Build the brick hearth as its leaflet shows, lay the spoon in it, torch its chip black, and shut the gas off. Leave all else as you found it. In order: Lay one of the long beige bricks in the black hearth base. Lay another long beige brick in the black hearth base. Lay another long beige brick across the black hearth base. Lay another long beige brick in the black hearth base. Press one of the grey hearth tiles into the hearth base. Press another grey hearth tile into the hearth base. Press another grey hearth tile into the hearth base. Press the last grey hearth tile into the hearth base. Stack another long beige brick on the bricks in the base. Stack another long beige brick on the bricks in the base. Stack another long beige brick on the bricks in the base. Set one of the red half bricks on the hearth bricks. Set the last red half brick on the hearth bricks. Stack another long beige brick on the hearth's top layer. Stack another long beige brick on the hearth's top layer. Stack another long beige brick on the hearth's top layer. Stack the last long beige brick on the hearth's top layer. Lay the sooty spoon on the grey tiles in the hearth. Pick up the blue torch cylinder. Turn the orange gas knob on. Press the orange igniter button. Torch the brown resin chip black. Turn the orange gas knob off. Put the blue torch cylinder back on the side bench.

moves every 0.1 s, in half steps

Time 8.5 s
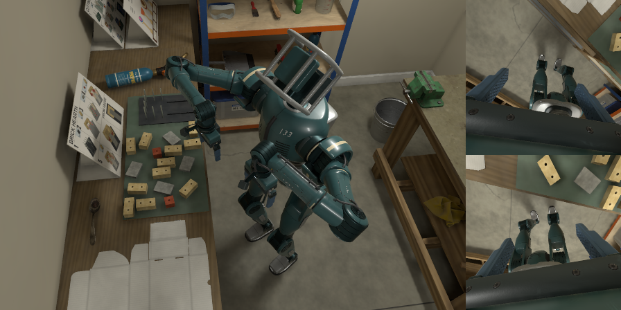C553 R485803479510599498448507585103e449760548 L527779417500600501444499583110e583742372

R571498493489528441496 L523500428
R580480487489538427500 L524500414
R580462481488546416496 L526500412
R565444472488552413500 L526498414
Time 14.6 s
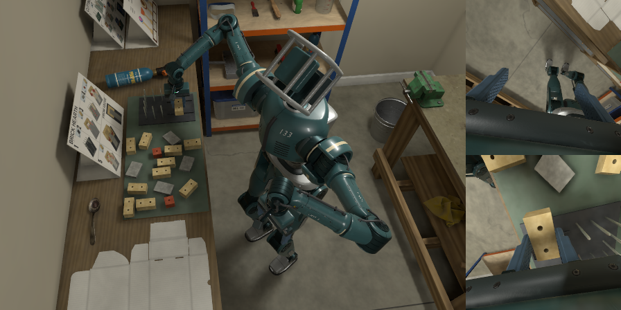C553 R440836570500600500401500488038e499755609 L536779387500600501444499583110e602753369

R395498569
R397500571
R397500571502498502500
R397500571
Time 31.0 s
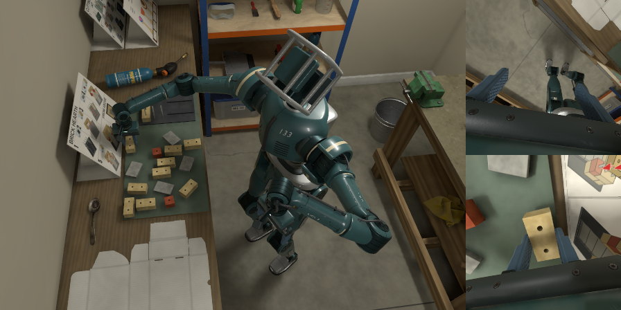C553 R388859531500600501401501484038e455795563 L536779387500600501444499583110e602753369

R505400513500508500500
R511396531498520500500
R517410550498530500500e515462554
R523440572500544498500e526466563
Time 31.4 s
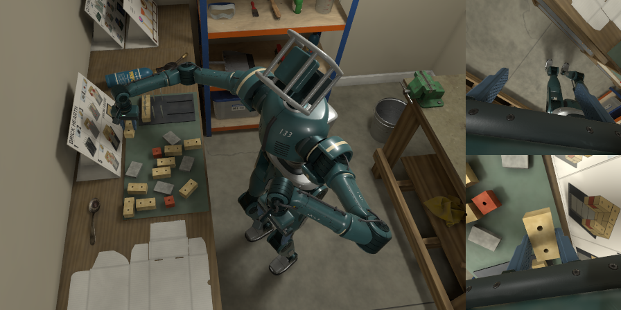C553 R390839538500600500400500501038e456788572 L536779387500600501444499583110e602753369

R528466589500554498500
R533486599500560500500
R534496604500562500500
R534498604500564500500
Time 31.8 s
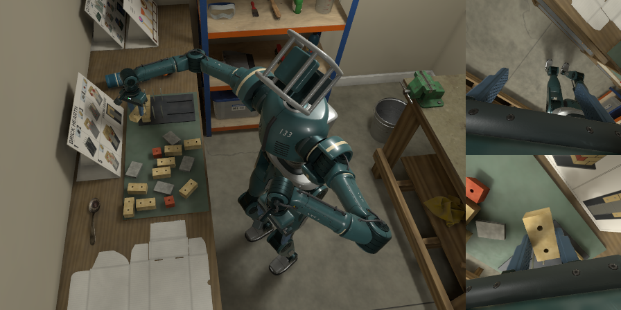C553 R397837560500600500410500544038e465782587 L536779387500600501444499583110e602753369

R532498603500564500500
R532500603500562500500
R532500603498562498500
R532498605500564500500
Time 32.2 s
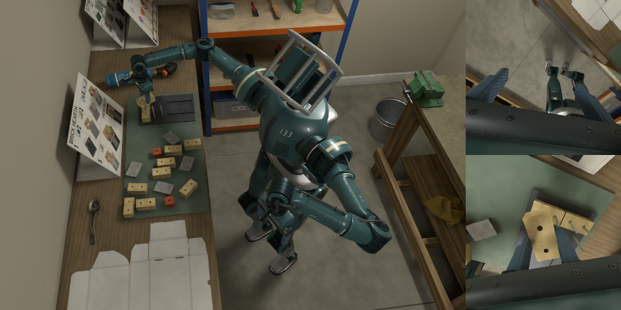C553 R403837582501600500440501580038e475775598 L536779387500600501444499583110e602753369

R532498603500564500500
R533500601500562500500
R529500595500556500500
R523498572502542500500
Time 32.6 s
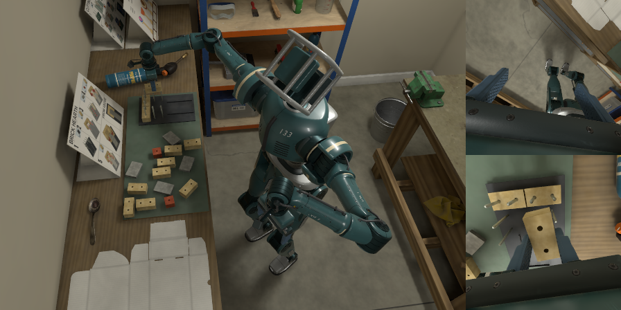C553 R410837602501600500479500598038e483768604 L536779387500600501444499583110e602753369

R516498546500528500500
R508498521500514500500
hold
R500500500
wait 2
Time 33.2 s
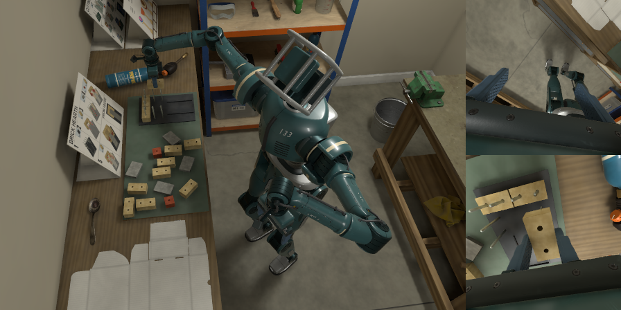C553 R411837606501600500488500599038e485766605 L536779387500600501444499583110e602753369

hold
R500508502500500498500
R500516502
R500524502500500498500
R500526502
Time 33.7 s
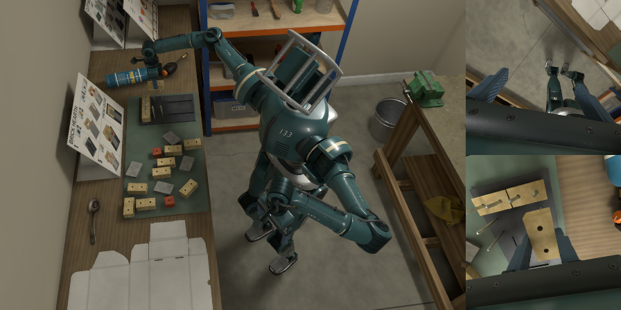C553 R411840607502600500488500599038e484767604 L536779387500600501444499583110e602753369

R500540500
R500556500
R500572500
R500576502
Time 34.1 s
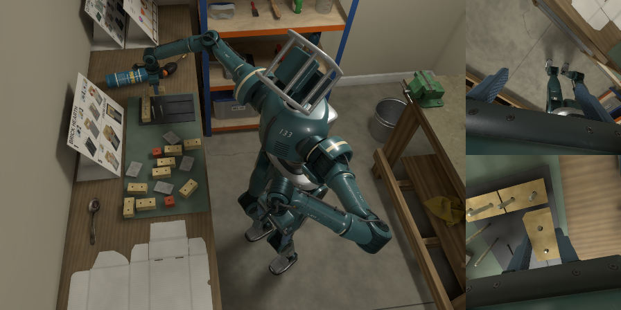C553 R411852607502600500488500599038e481771603 L536779387500600501444499583110e602753369

R500564500
R500544500
R500526500
R500514500
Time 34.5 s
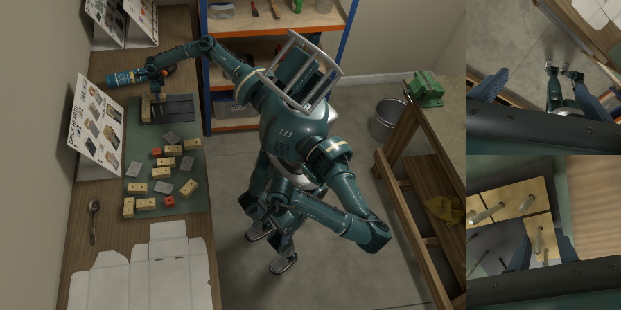C553 R411863607502600501488500599038e479775601 L536779387500600501444499583110e602753369

R500506500
hold
hold
R500502500500500498512
